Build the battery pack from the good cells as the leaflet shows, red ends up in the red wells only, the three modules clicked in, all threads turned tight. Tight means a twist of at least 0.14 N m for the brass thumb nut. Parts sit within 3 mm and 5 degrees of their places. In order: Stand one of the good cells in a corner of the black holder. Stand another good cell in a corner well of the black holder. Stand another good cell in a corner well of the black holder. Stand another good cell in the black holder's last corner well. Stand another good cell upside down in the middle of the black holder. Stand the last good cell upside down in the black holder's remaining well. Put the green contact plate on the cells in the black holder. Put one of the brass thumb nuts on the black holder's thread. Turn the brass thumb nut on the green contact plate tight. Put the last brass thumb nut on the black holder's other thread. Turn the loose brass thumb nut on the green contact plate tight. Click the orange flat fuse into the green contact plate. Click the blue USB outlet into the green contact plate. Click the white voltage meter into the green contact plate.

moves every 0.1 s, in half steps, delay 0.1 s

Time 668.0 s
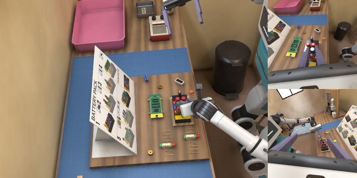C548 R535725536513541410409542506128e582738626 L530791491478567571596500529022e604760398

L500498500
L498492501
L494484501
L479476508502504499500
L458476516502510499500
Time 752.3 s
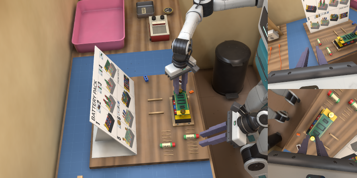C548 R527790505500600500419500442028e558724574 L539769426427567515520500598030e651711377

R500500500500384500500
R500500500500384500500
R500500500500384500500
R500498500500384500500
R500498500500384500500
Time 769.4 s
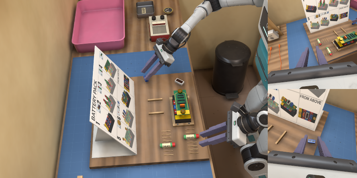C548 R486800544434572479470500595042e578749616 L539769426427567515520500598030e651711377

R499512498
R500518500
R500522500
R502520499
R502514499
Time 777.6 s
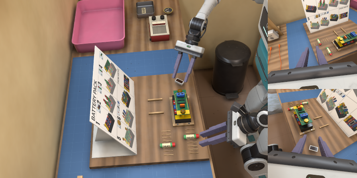C548 R528795528462572442416500554050e592743632 L539769426427567515520500598030e651711377

R500524519502510499500
hold
R501504502
R500502500500500500500
hold
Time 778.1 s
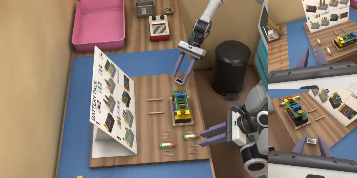C548 R528801534457572446422500563050e596745635 L539769426427567515520500598030e651711377

hold
R500504500
R499508498
R499514498
R500520500
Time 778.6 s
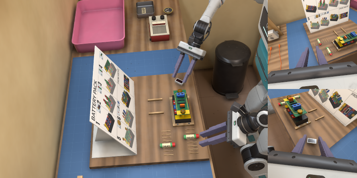C548 R528802534457572446422500563050e596746634 L539769426427567515520500598030e651711377

R500518500
R500512500
R500506500
hold
hold
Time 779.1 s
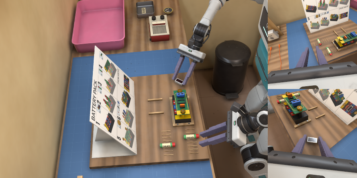C548 R528806534457572446422500563050e596747634 L539769426427567515520500598030e651711377

R500500500500500500460
R500500500500500500460
R500500500500500500460
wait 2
R500500500500500500490
R500496500500500500490
R499484498500500500490
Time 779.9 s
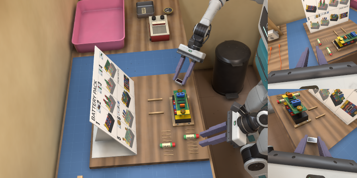C548 R528806534457572446422500563041e596747634 L539769426427567515520500598030e651711377

R499466491500496500500
R500440477500490500500
R498416459500482500500e462468488
R497404438500472500500e444462473
R497406419500464500500
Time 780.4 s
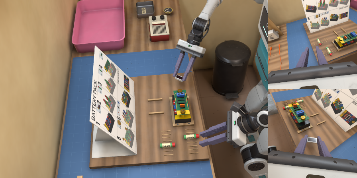C548 R528793529461572443418500557041e592743633 L539769426427567515520500598030e651711377

R498418401500456500500
R497442389500450500500
R498480386500450500500
R500512397498454501500
R500538420498464501500
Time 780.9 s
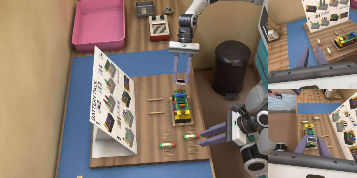C548 R527775502488573432402500518041e571738612 L539769426427567515520500598030e651711377

R499548449498476501500
R499540475498488501500
R500522493
R500510500501500502500
hold
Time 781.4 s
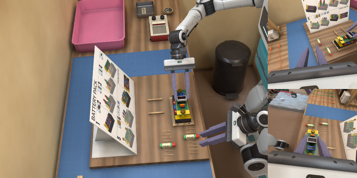C548 R527784489502572430400500497041e567743599 L539769426427567515520500598030e651711377

hold
R500502500
R500504500499498498500
R497508499
R497510499
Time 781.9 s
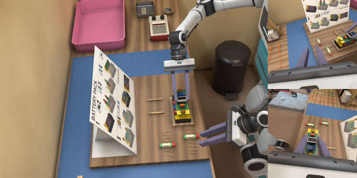C548 R527785489503572430400500496041e567743598 L539769426427567515520500598030e651711377

R500510500
R500508500
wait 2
R500506500
R500512500
R500520500
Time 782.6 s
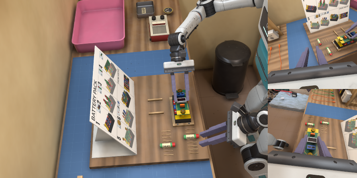C548 R527787489503572430400500496041e567744598 L539769426427567515520500598030e651711377

R501530497
R501534497
R501538497
R501538497
hold
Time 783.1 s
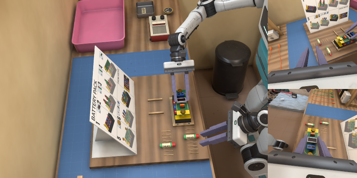C548 R527787489503570429400500496041e567745598 L539768427427567515520500598030e651711377

hold
R501532497
R501526497
R501516497
R500506500
R500500500
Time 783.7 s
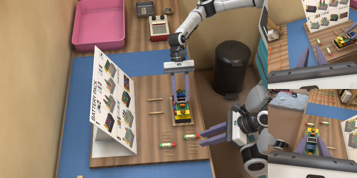C548 R527787489503571430400500496041e567745598 L539769426427567515520500598030e651711377

R500496500
R500494500
hold
hold
hold
R500500500
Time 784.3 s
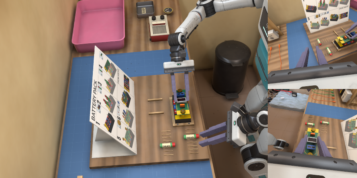C548 R527787489503572431400500496041e567744598 L539769426427567515520500598030e651711377

hold
hold
hold
R500500500
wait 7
R500500500500500500519
hold
hold
hold
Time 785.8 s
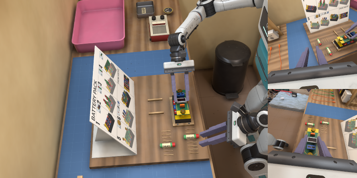C548 R527787488503571430400500496041e567744598 L539769426427567515520500598030e651711377

hold
hold
R500500500
R502492503
R505480511
R511466529
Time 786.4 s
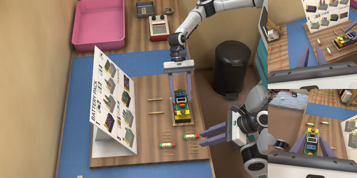C548 R527787489503572430400500496060e567744598 L539769426427567515520500598030e651711377

R519456547
R527448570
R536444588
R537446590
R534450582
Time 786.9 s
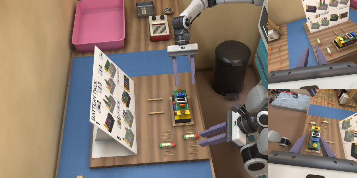C548 R533774504502572430400500497060e572739613 L539769426427567515520500598030e651711377

R523462561
R514476538
R509490518
hold
R500500500
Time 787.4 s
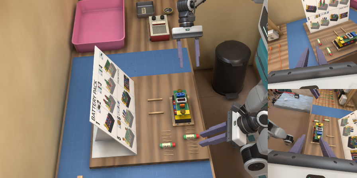C548 R539765519502572430400500496060e580735625 L539769426427567515520500598030e651711377

hold
hold
hold
hold
hold
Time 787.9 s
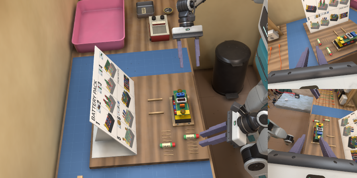C548 R539765519503572430400500496060e580735625 L539769426427567515520500598030e651711377

hold
hold
hold
hold
hold
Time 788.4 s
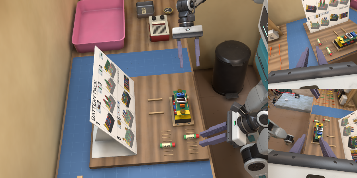C548 R539765519503572430400500496060e580735625 L539769426427567515520500598030e651711377

done
